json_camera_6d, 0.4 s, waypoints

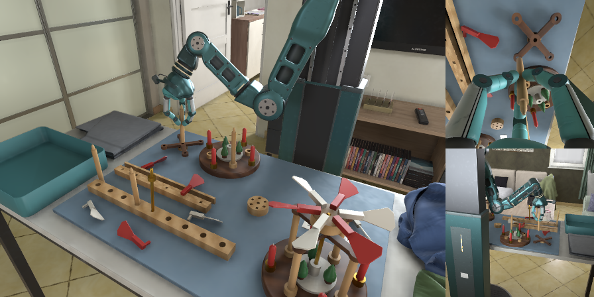R -134 -90 942, -2 81 58, 88 -27 40, 8, tips 0 -10 151, 12 7 152, -11 6 152. Base. Camera 566, 1 -86 -52
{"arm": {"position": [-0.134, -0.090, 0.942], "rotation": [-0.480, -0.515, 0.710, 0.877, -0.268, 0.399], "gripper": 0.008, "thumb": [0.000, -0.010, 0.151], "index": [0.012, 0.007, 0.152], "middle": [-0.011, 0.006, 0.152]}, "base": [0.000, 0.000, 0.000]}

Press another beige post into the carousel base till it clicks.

{"arm": {"position": [-0.040, -0.118, 0.994], "rotation": [-0.184, -0.619, 0.764, 0.983, -0.109, 0.149], "gripper": 0.000, "thumb": [0.000, 0.005, 0.143], "index": [-0.008, -0.005, 0.139], "middle": [0.009, -0.005, 0.138]}, "base": [0.000, 0.000, 0.000]}
